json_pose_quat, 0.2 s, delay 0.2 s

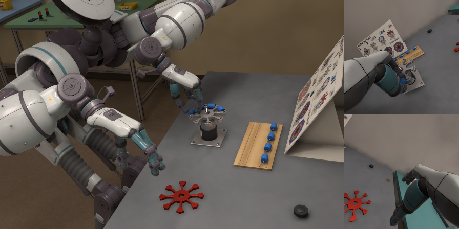R 641 -417 201, 31 -12 -94, 94 -14 32, 119, tips 21 -14 152, 30 130 154, 6 130 155. L 556 4 116, 10 3 -99, -97 -24 -10, 12, tips 22 -36 153, 23 -81 155, 9 -55 83. Camera 1196 -1034 815, -49 71 -50, 85 50 -13
{"right": {"position": [0.641, -0.417, 0.201], "rotation": [0.148, 0.751, 0.639, 0.080], "gripper": 0.119, "thumb": [0.021, -0.014, 0.152], "index": [0.030, 0.130, 0.154], "middle": [0.006, 0.130, 0.155]}, "left": {"position": [0.556, 0.004, 0.116], "rotation": [0.040, -0.787, 0.615, -0.031], "gripper": 0.012, "thumb": [0.022, -0.036, 0.153], "index": [0.023, -0.081, 0.155], "middle": [0.009, -0.055, 0.083]}}

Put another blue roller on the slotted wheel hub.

{"left": {"position": [0.564, 0.006, 0.152], "rotation": [0.046, -0.779, 0.625, -0.031], "gripper": 0.013, "thumb": [0.021, -0.034, 0.153], "index": [0.023, -0.082, 0.155], "middle": [0.009, -0.056, 0.089]}}
